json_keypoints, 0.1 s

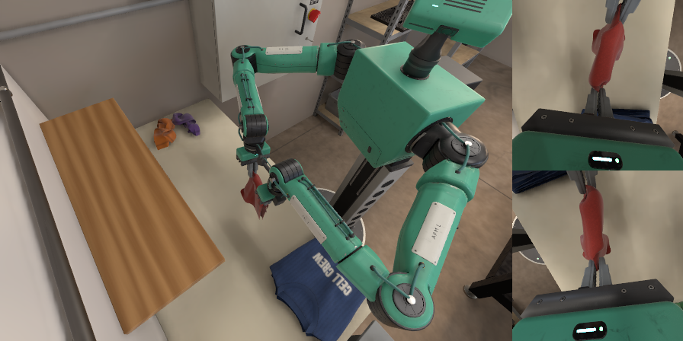R 521 -49 1035, 7 18 -98, 99 11 9, 7. L 513 80 1036, 11 -17 -98, -99 -10 -9, 4. Base. Camera 726 430 1776, -24 -53 -81, -94 35 5
{"right": {"points": [513.5, -70.4, 1152.5, 508.3, -50.1, 1033.6, 534.6, -47.2, 1035.9]}, "left": {"points": [500.3, 100.2, 1153.5, 501.5, 78.8, 1034.9, 525.2, 81.2, 1037.1]}, "base": [0.0, 0.0, 0.000]}

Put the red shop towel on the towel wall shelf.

{"right": {"points": [513.4, -69.9, 1168.3, 508.1, -49.6, 1049.4, 534.7, -46.6, 1051.8]}, "left": {"points": [500.3, 99.4, 1169.2, 500.7, 77.8, 1050.4, 526.2, 80.7, 1052.8]}}
